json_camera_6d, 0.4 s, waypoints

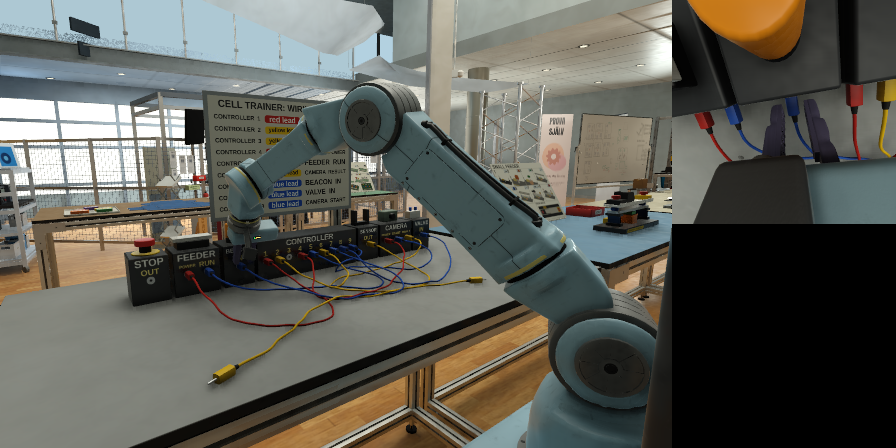R -221 78 866, -24 82 51, 82 -11 56, 21. Base. Camera 293, -1 -99 -17
{"arm": {"position": [-0.221, 0.078, 0.866], "rotation": [-0.517, -0.556, 0.651, 0.821, -0.106, 0.561], "gripper": 0.021}, "base": [0.000, 0.000, 0.000]}

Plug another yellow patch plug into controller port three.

{"arm": {"position": [-0.160, 0.050, 0.857], "rotation": [-0.389, -0.570, 0.724, 0.904, -0.083, 0.420], "gripper": 0.025}, "base": [0.000, 0.000, 0.000]}
